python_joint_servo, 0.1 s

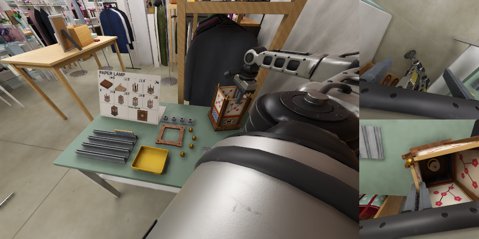R joints 86 116 -94 93 91 -83 -71, 190 -632 213, 0 0 -100, 73 -68 0, 5. L joints 110 105 -86 132 102 -111 81, 240 400 331, 0 0 -100, 79 -62 0, 110. Torso joints 459. Base. Head -50 45. Camera 92 -62 575, 46 -54 -71, -77 -64 0
right.servo_j([1.505, 2.028, -1.641, 1.617, 1.592, -1.441, -1.239])
right.gripper.move(0.005)
left.servo_j([1.920, 1.827, -1.501, 2.305, 1.788, -1.930, 1.419])
left.gripper.move(0.110)
torso.move(0.459)
base.move(0.000, 0.000, 0.000)
head.move(-0.872, 0.784)

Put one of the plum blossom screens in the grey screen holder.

right.servo_j([1.503, 2.033, -1.616, 1.621, 1.593, -1.463, -1.238])
right.gripper.move(0.000)
left.servo_j([1.920, 1.828, -1.501, 2.305, 1.788, -1.930, 1.418])
head.move(-0.869, 0.784)
